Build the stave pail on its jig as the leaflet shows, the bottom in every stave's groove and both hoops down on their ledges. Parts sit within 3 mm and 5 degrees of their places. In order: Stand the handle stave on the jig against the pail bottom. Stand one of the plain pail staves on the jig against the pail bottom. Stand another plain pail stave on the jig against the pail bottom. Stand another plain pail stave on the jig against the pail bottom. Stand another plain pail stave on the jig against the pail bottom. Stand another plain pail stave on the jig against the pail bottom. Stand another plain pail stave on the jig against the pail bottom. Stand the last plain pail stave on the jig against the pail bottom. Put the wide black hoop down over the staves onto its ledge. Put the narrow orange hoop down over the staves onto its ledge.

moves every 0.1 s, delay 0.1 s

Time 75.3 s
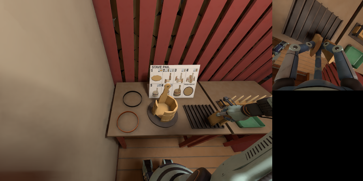C549 R641641320498595531600501504008t500484646i507507644m493507645e588521269

R500466500
R500461500500498500500
R500458500500493500500t500513494i497491496m504491496
R500458500499488500500
R497459499499482500500
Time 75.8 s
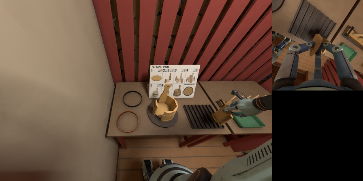C549 R641623320497595531600501509008t500483647i507506645m493506645e580516263

R492459498500476501500i498491496m503490496
R482461495500468501500
R473466492500461500500t500513493i499491497m502490496
R465476490500457500500
R460486489500457501500
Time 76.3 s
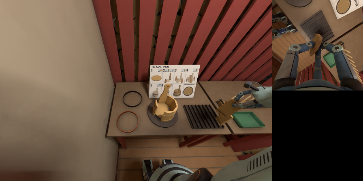C549 R633602317483595525582500557008t500483647i508506644m493506645e574512259

R457494488499457501500t500514493i499491498m501490497
R455498488499456501500
R455500488499456501500
R455500488500456501500
R455501490500457501500
